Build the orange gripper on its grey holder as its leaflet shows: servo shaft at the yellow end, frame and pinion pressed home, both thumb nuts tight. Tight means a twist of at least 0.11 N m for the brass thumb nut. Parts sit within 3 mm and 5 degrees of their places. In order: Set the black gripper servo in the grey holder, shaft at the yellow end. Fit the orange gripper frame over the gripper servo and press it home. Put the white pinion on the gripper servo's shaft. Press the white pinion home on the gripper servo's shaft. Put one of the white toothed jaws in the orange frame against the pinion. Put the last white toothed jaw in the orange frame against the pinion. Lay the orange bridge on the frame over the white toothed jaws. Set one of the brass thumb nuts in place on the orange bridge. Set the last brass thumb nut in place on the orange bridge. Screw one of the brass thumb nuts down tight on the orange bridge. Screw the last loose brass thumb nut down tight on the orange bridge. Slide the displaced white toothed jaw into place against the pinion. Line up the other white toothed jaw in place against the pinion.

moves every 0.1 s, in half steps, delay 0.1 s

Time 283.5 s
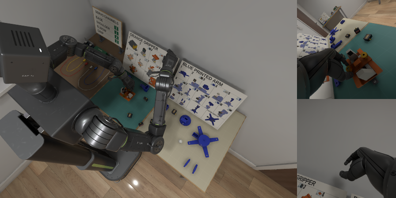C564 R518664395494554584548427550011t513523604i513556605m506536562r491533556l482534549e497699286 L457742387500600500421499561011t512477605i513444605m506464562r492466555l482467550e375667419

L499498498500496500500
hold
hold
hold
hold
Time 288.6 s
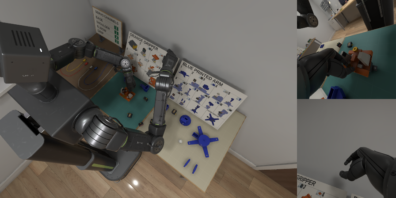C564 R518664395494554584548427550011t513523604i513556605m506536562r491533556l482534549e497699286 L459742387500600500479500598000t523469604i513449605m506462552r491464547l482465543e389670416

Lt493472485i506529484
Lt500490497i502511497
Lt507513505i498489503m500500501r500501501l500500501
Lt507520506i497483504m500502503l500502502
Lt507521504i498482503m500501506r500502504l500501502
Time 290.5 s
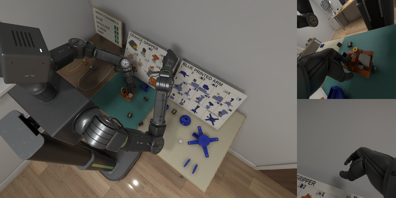C564 R518664395494554584548427550011t513523604i513556605m506536562r491533556l482534549e497699286 L459742387500600500477500597011t513478604i513444605m505464562r492466555l482467550e388670416

L492500498500438500500t499502501i499497501
L492498498500426500500e449488516
L492498498501422498500t500504501i499495501e451482517
L494496498501430498500i499498500
L497498497499440498500t500501500
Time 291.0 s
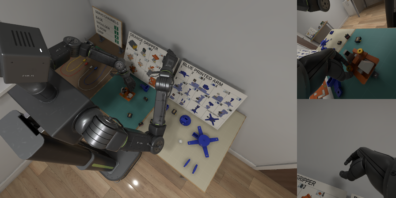C564 R518664395494554584548427550011t513523604i513556605m506536562r491533556l482534549e497699286 L458743387499600501441498581011t512477605i513444606m505464562r492466555l482467550e380668418

L497498497499456498500
L497498497498470499500
L497498497498482499500
L499498498
hold
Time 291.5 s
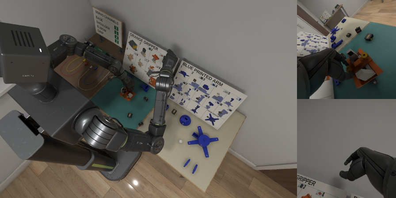C564 R518664395494554584548427550011t513523604i513556605m506536562r491533556l482534549e497699286 L457742387499600500420499559012t512478605i513444605m505464562r492466555l482467550e375666419

hold
hold
hold
hold
L498498499
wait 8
Lt500494500i500505500
hold
Lt500494500i500505500
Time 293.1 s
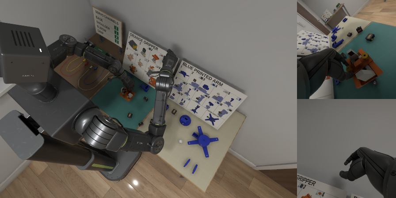C564 R518664395494554584548427550011t513523604i513556605m506536562r491533556l482534549e497699286 L457742387500600500419500558008t512476605i513446606m505464562r492466555l482467550e375667419

Lt500498500i500504500
Lt501494498i501506498
Lt501489496i502510496m500500498r500500498l501499498
Lt502485495i503514495m500500497
Li502513495r500500498
Lm500500497r500500498l500500498
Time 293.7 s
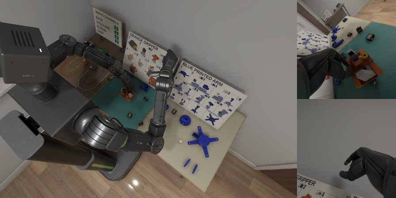C564 R518664395494554584548427550011t513523604i513556605m506536562r491533556l482534549e497699286 L457742387500600500419500558004t513473604i514449605m505463560r492466554l483467548e375667419

Lr500500498
L499498498500504500500t502482494i503516494m500500497r500500498l500500498
L501498498500512500500t503471487i505526487r500500498l500500498
L501498498500524500500t505464480i507533480m500500497r500500498
L500498500502538501500i506534479r500500498l500499498
L501498498500552500500t505464480i507534479m500500498r500500498
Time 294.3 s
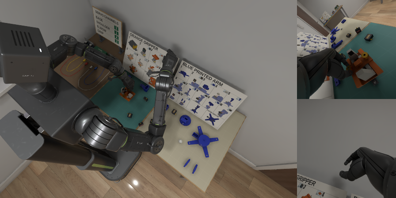C564 R518664395494554584548427550011t513523604i513556605m506536562r491533556l482534549e497699286 L457742387500600500422500562003t513472604i514449605m505463556r492466550l482467545e376667419

L501496498500564500500m500499498r500499498l500499498
L502496499500574500500e550508487
L502498499500580500500
L502498499498578499500
L503498497498558499500t498466480i508535478r500499499
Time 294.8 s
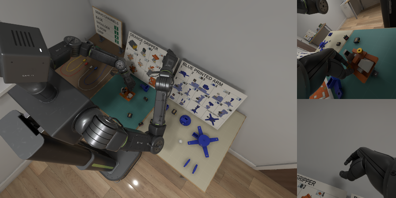C564 R518664396494554584548427550011t513523604i513556605m506536562r491533556l482534549e497699286 L458742387499600501455499589002t519471604i513449605m505462553r492465548l482465543e383668418

hold
L499498498t493467481
hold
Lt491468481
hold
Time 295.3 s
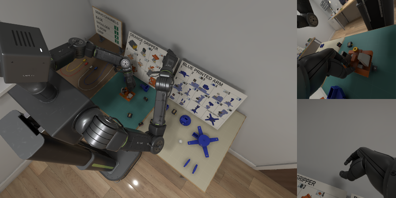C564 R518664395494554584548427550011t513523604i513556605m506536562r491533556l482534549e497699286 L458742387500600500478500598001t523469603i513449605m505462553r492464547l482465543e389669416

Lt494474487i506528485
Lt496491497i502510497
Lt500501500i500499500
Li500499500
Lt499501500i500498500
Lt499502500i500498500
Lt497507500i500495500m500500501r500501501l500500501
Lt493509501i500494500m500499503r500502503l501502502
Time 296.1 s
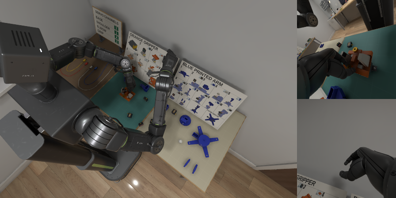C564 R518664395494554584548427550011t513523604i513556605m506536562r491533556l482534549e497699286 L458742387500600500478500598005t524472604i513446605m505462553r492464547l482465543e389669416

Lt492506501i500497500m500501505r500501505l500501504
Lt493503500m500500505r500501504l500501503
hold
Lt497500500m500500502r500500502l500500501
Lm500500502l500500501
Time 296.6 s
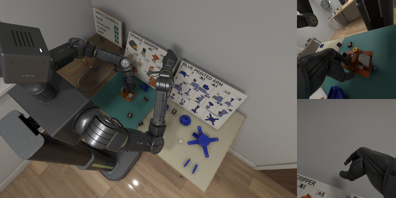C564 R518664395494554584548427550011t513523604i513556605m506536562r491533556l482534549e497699286 L458742387500600500478500598015t515480604i513442605m505463559r492466552l482467547e389669416

Lr500500502l500500501
Lm500500502r500500502l501500503
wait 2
L498500499501490498500t500496499i500503499m500501501
L496500499501476498500t501487497i502513497m500501500r500500499l500500499
L496500499500454500500t500495499i500504499m500500501r499500500l500501500e468492511
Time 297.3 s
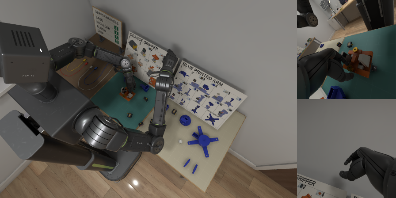C564 R518664395494554584548427550011t513523604i513556605m506536562r491533556l482534549e497699286 L458742387500600500478500597014t513479604i513442605m505463561r492466555l482467550e389669416

L494498498500438500500t501487496i502512496m500500499r500500499l500500499
L494498498500426500500i501510497m500500497r500500497l500500498
L493498496501424498500t501489497l501500498
L495498496501430498500t503492498i501508498m500500497l501500498
L495500496499440498500t504495499i500505499m500500497r500500498l501500498
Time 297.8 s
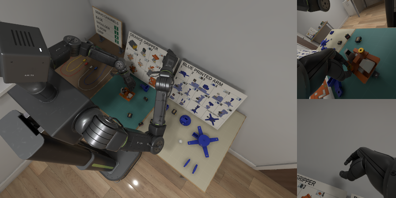C564 R518664395494554584548427550011t513523604i513556605m506536562r491533556l482534549e497699286 L458742387499600501441499581002t511471603i514450604m505464559r492466552l482467548e381667418

L495500496499456498500t505497500i500502500r500500498
L495500496499470498500t505499500i500501500m500500497r500500498l500500498e488492505
Lt505500500i500499500m500499498r500499498
L495500494500492500500t504501500i499499500m500499500r499499499l500499499
Lt503501500i499498500m500500502r499499501l500499501
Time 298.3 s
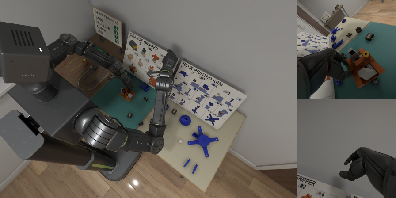C564 R518664396494554584548427550011t513523604i513556605m506536562r491533556l482534549e497699286 L458742387500600501420500560004t511473603i514449605m505463555r492466550l483467545e376665420

Lm500500503r500500502
L499498498t499500500r500500503l500500502
Lm500500503l500501502
Lr500500502
Lt500503501i500498501r500500502l500500501
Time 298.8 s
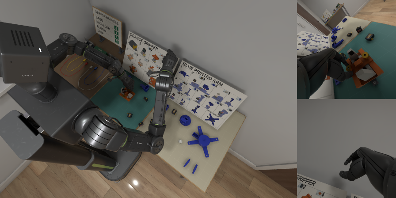C564 R518664395494554584548427550011t513523604i513556605m506536562r491533556l482534549e497699286 L457742387500600501419500559008t513475604i513446605m505463558r492466552l482466547e376665420

Lm500500502l500500501
Lr500500502l500500501
Lm500500502l500500501
Ll500500501
Lm500500501
hold
L499500498498500499500
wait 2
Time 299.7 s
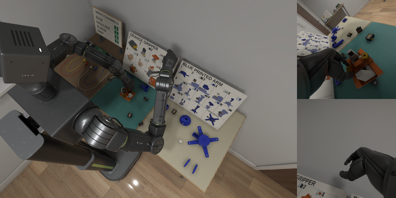C564 R518664395494554584548427550011t513523604i513556605m506536562r491533556l482534549e497699286 L457742387500600500419500559012t513478605i513444606m506463562r492466555l482467550e376665420

L498498499
hold
hold
hold
hold
hold
L498498499
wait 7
Lt500494500i500506500
hold
